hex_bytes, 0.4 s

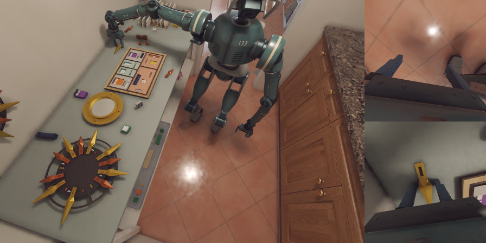R -445 851 1118, -1 100 -1, 96 0 -27, 48. L 628 1369 632, 1 100 0, -88 1 48, 110. Base. Camera 1664, 4 88 48, 100 -5 0

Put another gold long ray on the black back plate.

80B80380C800800800CB1800800800800800800000800800800
